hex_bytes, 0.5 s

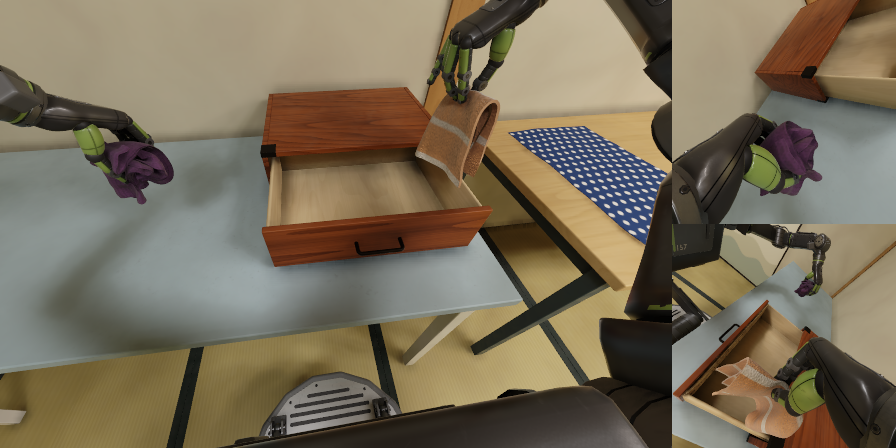R 220 169 446, 0 100 -1, -99 0 -14, 4, tips 15 27 124, 21 46 124, 4 47 126, -12 47 122, -27 88 110. L -367 263 365, 0 100 0, -38 0 -92, 37, tips 20 -20 125, 21 -72 125, 4 -72 125, -13 -72 122, -27 -74 109. Base. Head -8 49. Camera 465, 0 76 65, 100 0 0

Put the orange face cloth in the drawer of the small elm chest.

7FC7FE803800800800FFF8008008008008008008008008008008008008008008008037FC7FF800800800A348008008008008008008008008008008008008008008008007287FF800800
